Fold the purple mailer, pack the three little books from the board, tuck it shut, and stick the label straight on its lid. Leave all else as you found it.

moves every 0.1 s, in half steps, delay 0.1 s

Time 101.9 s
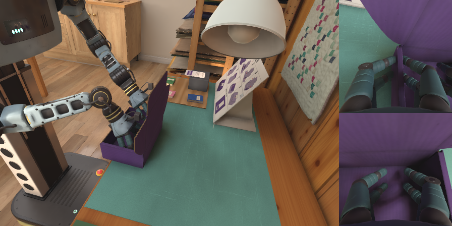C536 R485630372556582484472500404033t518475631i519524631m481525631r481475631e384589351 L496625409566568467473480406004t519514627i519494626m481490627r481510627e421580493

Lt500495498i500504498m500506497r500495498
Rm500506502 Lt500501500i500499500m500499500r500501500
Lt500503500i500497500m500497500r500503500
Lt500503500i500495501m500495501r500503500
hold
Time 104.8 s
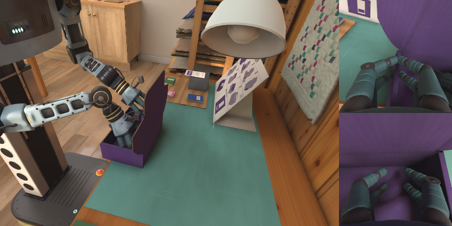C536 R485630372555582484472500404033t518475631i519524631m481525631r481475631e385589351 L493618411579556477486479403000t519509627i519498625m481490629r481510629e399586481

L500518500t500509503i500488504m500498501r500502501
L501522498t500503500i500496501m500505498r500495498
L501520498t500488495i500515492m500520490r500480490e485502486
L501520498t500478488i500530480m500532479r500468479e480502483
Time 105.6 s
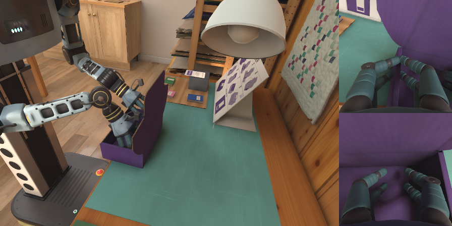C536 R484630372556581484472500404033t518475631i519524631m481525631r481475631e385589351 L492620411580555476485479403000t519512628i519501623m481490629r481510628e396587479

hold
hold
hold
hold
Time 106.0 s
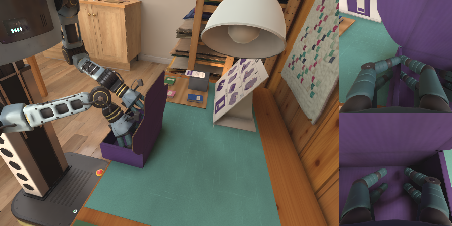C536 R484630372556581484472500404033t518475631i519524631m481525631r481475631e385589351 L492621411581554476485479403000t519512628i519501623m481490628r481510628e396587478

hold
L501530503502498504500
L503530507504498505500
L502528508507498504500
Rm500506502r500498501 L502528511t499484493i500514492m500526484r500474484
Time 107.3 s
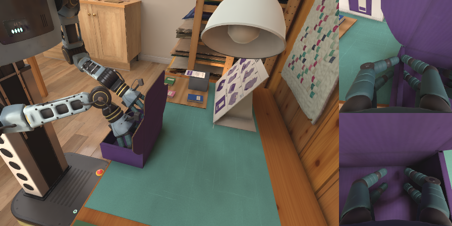C536 R484630372556581484472500404033t518475631i519524631m481525631r481475631e384589351 L492621413580556477486481403003t520518628i519499624m481489628r481518630e395587479

L509474494512508508500t499506502i500484505m500490502r500504500
L511476486522514510500t499508502i500482506m500490502r500506500
L516484479531520510500t499505502i500485505m500492502r500506501e566506497
L517492477533520512500i500490503r500504501e566504493
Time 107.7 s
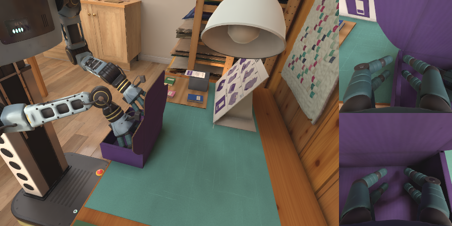C536 R485630373556582484472500404033t518475631i519524631m481526631r481476631e384589351 L493617412576561478482487402024t519524630i519484628m481480630r481522630e399587480

Rr500497500 L514496483525516509500i500494502
Rm500505502 Li500496501
Lm500499500
Rr500497501 Lm500499500
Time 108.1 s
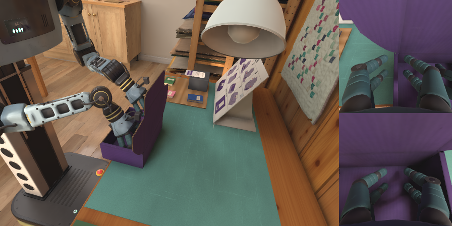C536 R485630373555582484472500404033t518475631i519524631m481525631r481475631e384589351 L495616409572567480474500403032t518525631i519476631m481476631r481525631e408587479

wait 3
L501502498
hold
hold
R498506499500498500500t500499500i500501500r500497501 L507474497505498515500
R500496504500496500500t500496500i500504500m500510502r500494501 L509448501510500533500t500502500i500498500m500498500r500501500
R503494521499496494500r500493501 L498432518517508540500
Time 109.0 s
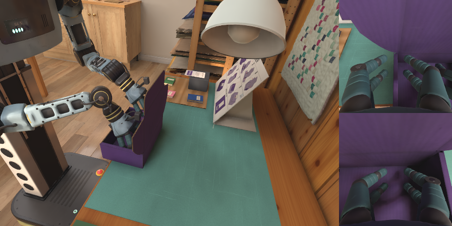C536 R484630373555582484472500404033t518475631i519524631m481525631r481475631e384589351 L495616409571568481474500403033t518525631i519476631m481475631r481525631e409588478

R511494538499496490500t500495500i500506500m500513501r500490501 L478436543526520538500t500504500i500495500m500496500r500504500
R515496550499498487500i500504500m500509500r500496500 L458448577533534530500e538482548
R520496551499500487500m500503499r500500499 L449460598538546526500t500505500i500495500m500495500r500505500e527472577
R528498534498500489500m500496499 L460472593539556525500r500504500e532466580
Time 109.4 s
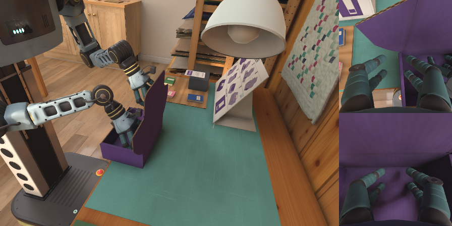C536 R486629378559579484474500403044t518470631i519530631m481537633r481467632e385589353 L493605415553583485465506406040t518528631i519472631m481472631r481528631e417587478

R537498516m500494498 L478480571540566523500t500505500i500495500m500495500r500505500
R546500499499498497500m500494499 L495488549541574521500
R555500488 L506492535540580519500t500504500i500496500m500496500r500504500
R556500483500496500500e550490492 L510494525537582516500m500497500
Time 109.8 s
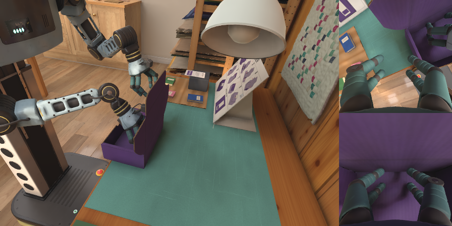C536 R492629382562577483474500403045t518469631i519531631m481533631r481469631e390588356 L488601429537592489433519428050t518533631i519467631m481468631r481532631e424581489

R549498486e550490482 L510494521532580513500t500503500i500497500m500496500r500503500
R528492489e533494481 L511496516526570512500
R507480497 L507498514518560509500t500502500i500497500m500497500r500503500
R478460500502498501500 L509498513515552507500
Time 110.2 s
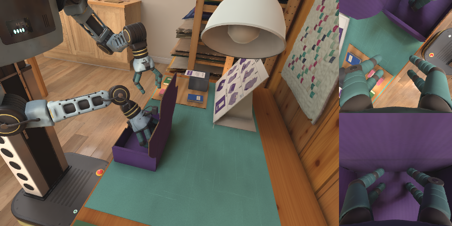C536 R501629380562577484476499403045t518469631i519531631m481531631r481469631e398586355 L490601433525596494407523471056t518536631i519465631m481464631r481535631e433575494

R458436502500496504500 L507498512511548505500t500502500i500497500m500498500r500503500
R444412491492482516500 L506498509511544505500m500498500
R439396480482464531500e509500475 L506500509510542504500t500502500i500497500m500497500r500503500
R439390466474442545500e539492461 L507498507510542504500m500498500r500502500
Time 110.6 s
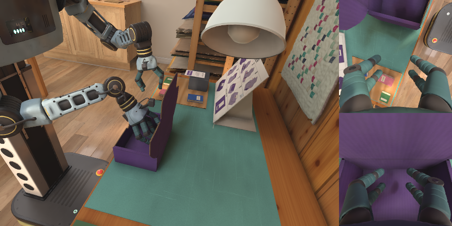C536 R496619380561578485479498402045t518469631i519531631m481531631r481469631e395587354 L491601435520598494402520502060t518538631i519462631m481462631r481538631e437571496

R441396458467426552500 L507500507510542504500t500502500i500498500m500498500r500502500
R449418453464416546500 L507500507510542504500
R456442450463410536500 L507500507510544504500t500503500i500498500m500498500r500502500
R462462447463404524500 L505498508510544504500t500502500m500498500r500502500
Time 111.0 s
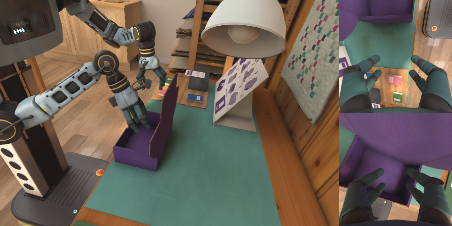C536 R486602374543590491520481404045t518469631i519531631m481531631r481469631e402586346 L493601436517599496405517528064t518540631i519460631m481460631r481540631e440568498

R465470447464396520500 L506498506508544503500t500502500i500498500m500497500r500502500
R471476446464390515500e513474402 L506498506508542503500i500498500m500498500r500502500
R473480445465386513500 L506500506508542503500t500502500i500498500m500498500r500502500
R476484444466384509500 L506500506508542503500
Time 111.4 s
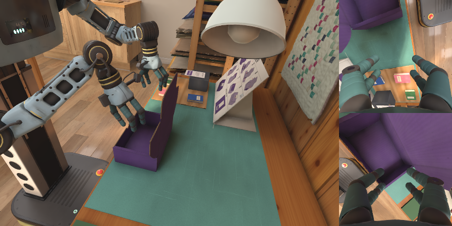C536 R480596365536593494572469438045t518469631i519531631m481531631r481469631e405583332 L494601438514599496416514552068t518542631i519458631m481458631r481542631e442565499

R478486446467384507500 L506498506508542503500t500502500i500498500m500498500r500502500
R480488447469390504500 L506498506507542504500
R481490448473398502500 L506500506507544504500i500498500m500498500r500502500
R483494449478410498500 L506500506505544503500t500501500
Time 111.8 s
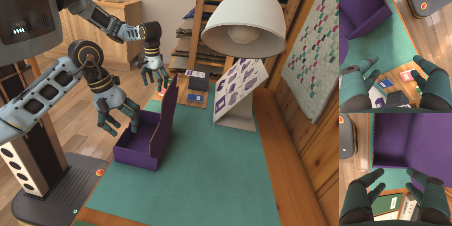C536 R476594356534594500594466503045t518469631i519531631m481531631r481469631e404577315 L495601439511599498431509572071t518544631i519457631m481456631r481543631e444563500

R484496451480420494500 L506500506505544503500t500501500i500498500m500498500r500502500
R484498454481424493500 L507500504505542503500
R486500455480424490500 L507500504505542503500t500502500i500498500
R486500458480416490500 L507500504505542503500r500501500
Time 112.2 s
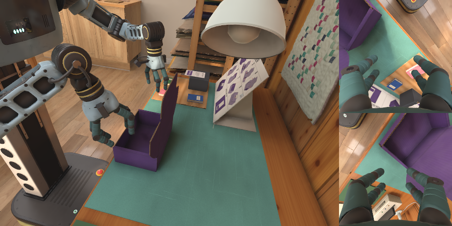C536 R474593348535593505579467553045t518469631i519531631m481531631r481469631e398570302 L497601440508600498452505588074t518545631i519455631m481455631r481545631e446561500

R486500458480408487500 L507500504505542503500m500499500r500501500
R487500461478400486500 L505500503502542504500
R488500459476394485500 L505500503502542504500r500501500
R490500463476388485500 L505500503502542504500
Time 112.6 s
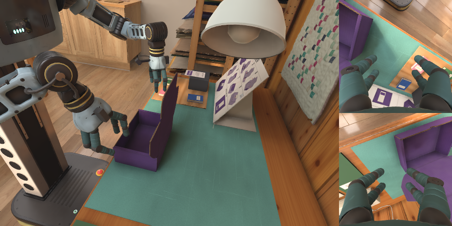C536 R472593341537592513538472588045t518469631i519531631m481531631r481469631e390561292 L498601441506600499476502597076t518546631i519454631m481454631r481546631e448559500

R492498464476384485500 L505500503502540504500i500499500m500499500r500501500
R494498465476384485500 L505502503502540504500
R494498468476384485500 L505502503502540504500
R496498469476382485500 L503502502501540506500
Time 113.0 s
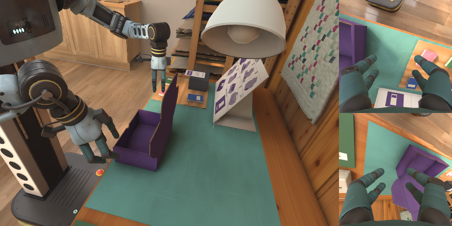C536 R470593335532591524472485595045t518469631i519531631m481531631r481469631e386552285 L499601441503600499500501600077t518546631i519454631m481454631r481546631e449558500

R497500472480388487500 L503502502501538506500
R499500480486420489500 L502500501500526504500
L502500501
L500498500500504500500
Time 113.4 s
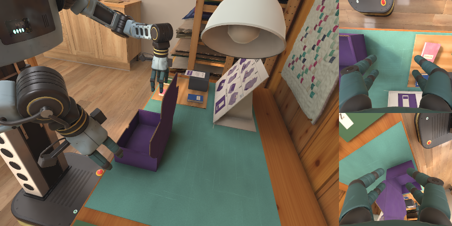C536 R470593330522593531420498560045t518469631i519531631m481531631r481469631e387549284 L500602441500600500522500598077t518546631i519453631m481453631r481546631e450557499

R497498501
L497498501
hold
hold
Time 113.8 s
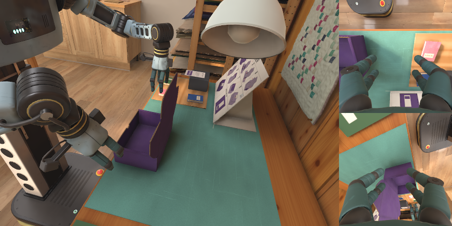C536 R470593330521593531417500556045t518469631i519531631m481531631r481469631e387549284 L500602441500600500524500597077t518546631i519453631m481453631r481546631e451556499

R497498501
R496498502
hold
hold
R497498501
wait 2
B504500500
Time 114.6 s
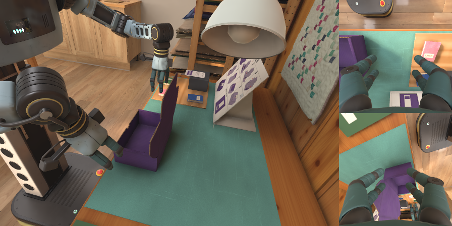C536 R470593330521593531417500556045t518469631i519531631m481531631r481469631e387549284 L500602441500600500524500597077t518546631i519453631m481453631r481546631e451556499

B513500500
B524500500
B528499500
B522499500
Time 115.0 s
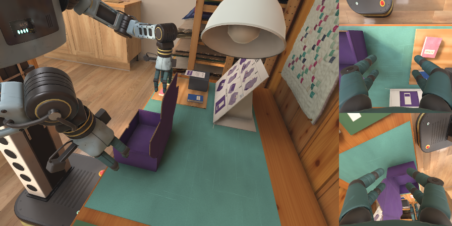C536 R475593328522593531417501556045t518469631i519531631m481531631r481469631e392549283 L506601440501600500524500597077t518546631i519453631m481453631r481546631e455557498

hold
hold
hold
hold
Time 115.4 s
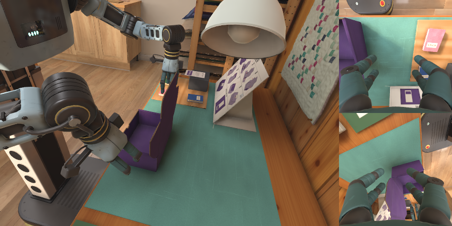C536 R479593327521593531417500556045t518469631i519531631m481531631r481469631e397548281 L510602438500600500524500597077t518546631i519453631m481453631r481546631e461556497

hold
hold
hold
hold
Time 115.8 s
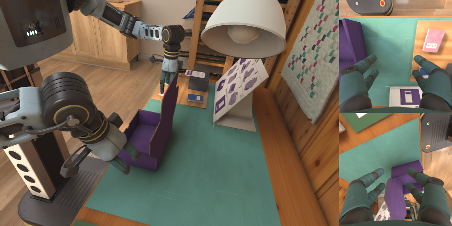C536 R480593327521593531417500556045t518469631i519531631m481531631r481469631e397549281 L510602438500600500524500597077t518546631i519453631m481453631r481546631e461557496

hold
hold
hold
hold
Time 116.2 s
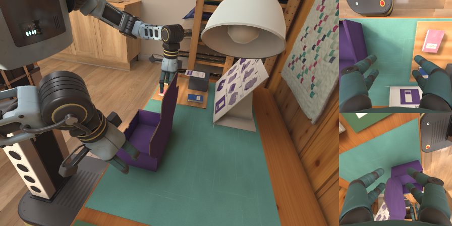C536 R480593327521593531417500556045t518469631i519531631m481531631r481469631e397549281 L510602439500600500524500597077t518546631i519453631m481453631r481546631e460556497

L498504537
L499510573
L499516602
L500518607500502500500
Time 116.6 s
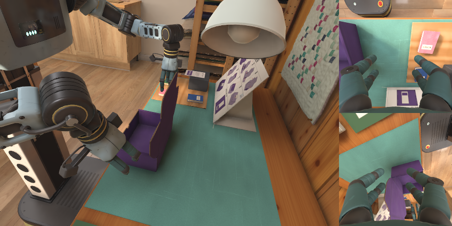C536 R480593327521593531417500556045t518469631i519531631m481531631r481469631e397549281 L510603445500600500524500597077t518546631i519453631m481453631r481546631e458555500

L500518607
L500518607
L499518609
L499516602
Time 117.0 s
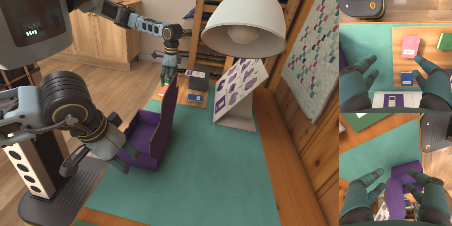C536 R480593327521593531417500556045t518469631i519531631m481531631r481469631e397549281 L511606464500600499525501597077t518546631i519453631m481453631r481546631e451549510

L499510573
hold
hold
hold
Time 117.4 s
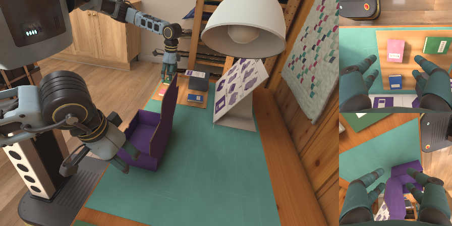C536 R480593327521593531417500556045t518469631i519531631m481531631r481469631e397549281 L511608476500600499525500597077t518546631i519453631m481453631r481546631e446543516

hold
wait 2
L496498500
L494496501
hold
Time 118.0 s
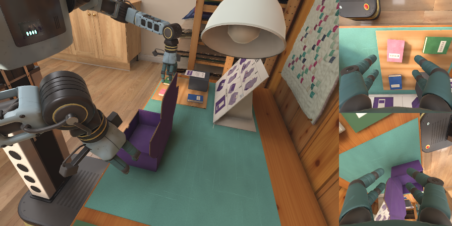C536 R480593327521593531417500556045t518469631i519531631m481531631r481469631e397549281 L511608475500600500525500597077t518546631i519453631m481453631r481546631e446543516

hold
hold
L497540501500506500500
L497578501500510500500i500501500m500501500r500499500
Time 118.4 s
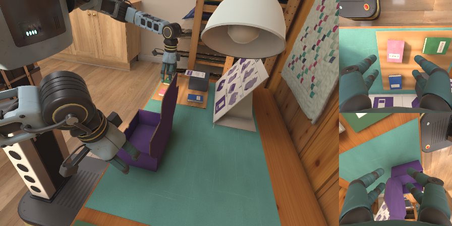C536 R480593327521593531417500556045t518469631i519531631m481531631r481469631e397549281 L510608476500600500525500597077t518546631i519453631m481453631r481546631e446543516

L496600500500510500500
L497592501500508500500t500499500
L497576501t500494500i500508500m500507500r500493500
L497564501t500496500i500504500m500504500r500496500
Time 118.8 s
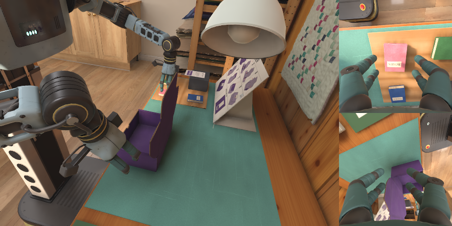C536 R480593327521593531417500556045t518469631i519531631m481531631r481469631e397549281 L510624476499600499530501595076t518546631i519454631m481454631r481546631e446549514

L497544498t500495500i500507500m500507500r500493500
L498528499t500499500i500500501m500501500r500499500
Li500499500m500499500r500501500
Lt500501500m500498500r500502500
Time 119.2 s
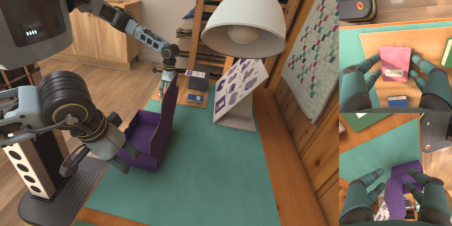C536 R480593327521593531417500556045t518469631i519531631m481531631r481469631e397549281 L510631475500600500531500595066t518541631i519459631m481460631r481540631e446553511

hold
Lt500495500i500506500m500506500r500495500
Lt500489500i500510500m500511500
Lt500495500i500510500
Lt500495500i500505500m500505500r500495500
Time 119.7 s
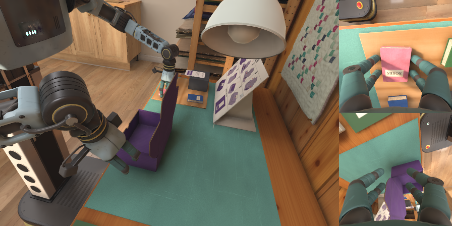C536 R480593327521593531417500556045t518469631i519531631m481531631r481469631e397549281 L510631475500600500531500595060t518538631i519461631m481461631r481539631e446553511

Lt500500501i500499500m500499500r500495500
Li500499500r500495500
Lr500499500
Lt500495499i500510499m500510499r500494499
Lt500490498i500517498m500518498r500486498
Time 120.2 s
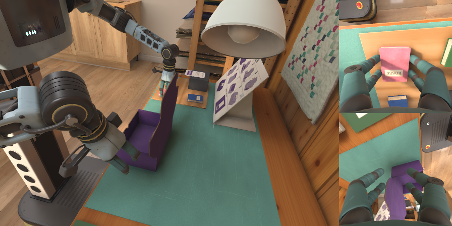C536 R480593327521593531417500556045t518469631i519531631m481531631r481469631e397549281 L510631475500600500531500595057t518535632i519463631m481463631r481535631e446553511

Lt500485497i500523496m500523496r500479496
hold
hold
L498482503t500487498
L497460501
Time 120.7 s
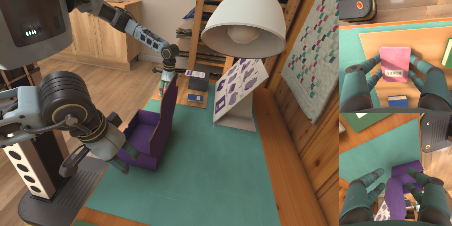C536 R480593327521593531417500556045t518469631i519531631m481531631r481469631e397549281 L510631475500600500531500595053t518534631i519465631m481465631r481534631e446553511

L498432496
L498412489
L496396483
L495394478
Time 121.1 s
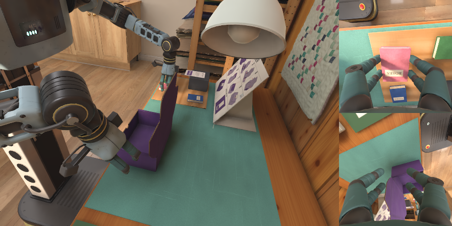C536 R480593327521593531417500556045t518469631i519531631m481531631r481469631e397549281 L510620475500600500531500595053t518534631i519465631m481465631r481534631e446549513

L495422482
L496458491
hold
hold
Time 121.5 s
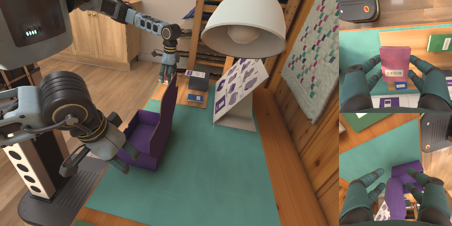C536 R480593327521593531417500556045t518469631i519531631m481531631r481469631e397549281 L510608472500600500531500595053t518534631i519465631m481465631r481534631e447544515

hold
L490494453500498500500
L481490407
L474486370500496500500
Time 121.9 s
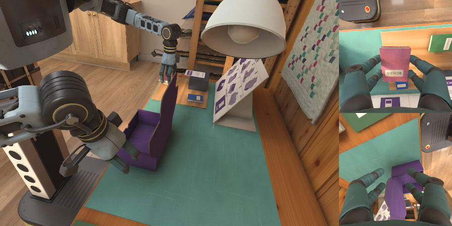C536 R480593327521593531417500556045t518469631i519531631m481531631r481469631e397549281 L509608468500600500530500595053t518534631i519465631m481465631r481534631e447545515

L474486362
L472490361500496500500
L470494362
L468496361498498499500
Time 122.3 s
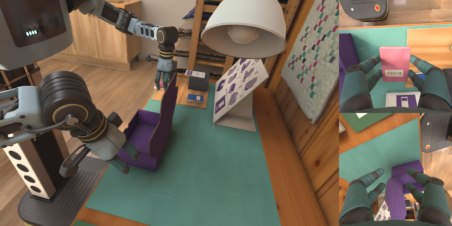C536 R480593327521593531417500556045t518469631i519531631m481531631r481469631e397549281 L504606445500600500528500596053t518534631i519465631m481465631r481534631e454554505

L467496362498498499500
L467498362
L466500364498498499500
L464502363
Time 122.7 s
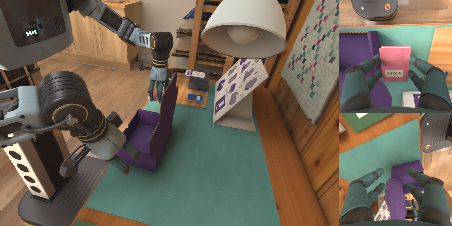C536 R480593327521593531417500556045t518469631i519531631m481531631r481469631e397549281 L499606421500600500527500596053t518534631i519465631m481465631r481534631e461562489

L463504365500498500500
L465504369
L469508378498498499500
L475522401
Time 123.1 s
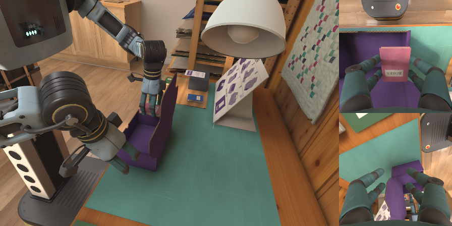C536 R480593327521593531417500556045t518469631i519531631m481531631r481469631e397549281 L493606398500600501526499597053t518534631i519465631m481465631r481534631e466567470

L482542424
L490574446
L493596460
L495598475
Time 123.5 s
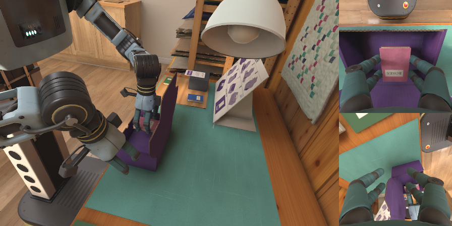C536 R480593327521593531417500556045t518469631i519531631m481531631r481469631e397549281 L490615384500600501525499597053t518534631i519465631m481465631r481534631e465568457

L496584488
L497564498
L500548504
L500532504
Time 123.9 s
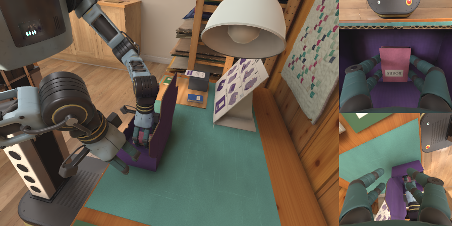C536 R480593327521593531417500556045t518469631i519531631m481531631r481469631e397549281 L490629381500600500525500597053t518534631i519465631m481465631r481534631e462571453

L500520504t500491498i500516497m500516497r500485497
Lt500497499i500505499m500505499r500495499
L499502502t500501500i500499500m500499500r500501500
Lt500503500i500497500m500497500r500503500
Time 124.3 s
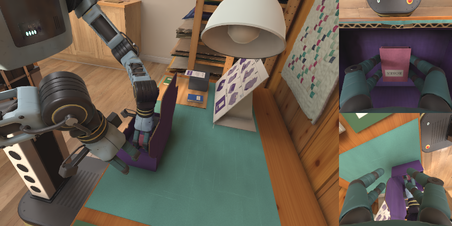C536 R479593327521593531417500556045t518469631i519531631m481531631r481469631e397549281 L490632381500600500525500597054t518534631i519464631m481465631r481535631e461572453

Lt500505500i500495500m500495500r500505500
Lt500509500i500491500m500491500r500508500
Lt500507500i500490500m500491500r500509500
Lt500504500i500491500m500491500r500508500
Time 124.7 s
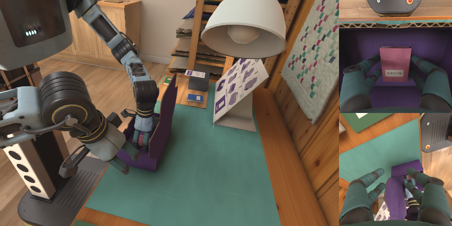C536 R480593327521593531417500556045t518469631i519531631m481531631r481469631e397549281 L490632381500600500525500597065t518541631i519460631m481459631r481540631e461572453

Li500493500r500503500
Lr500499500
Lm500499500
Li500501500m500503500
Lt500495500i500506500m500507500r500494500
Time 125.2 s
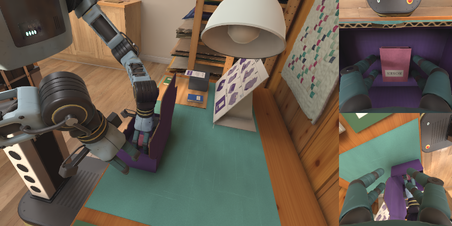C536 R480593327521593531417500556045t518469631i519531631m481531631r481469631e397549281 L490632381500600500525500597075t518543631i519453631m481453631r481544631e461572453

Lt500491500i500514500m500513500r500488500
Lt500489500i500518500m500517500r500483499
Lt500495500i500513500m500512500r500490500
Lt500507500i500495500m500494500r500508500
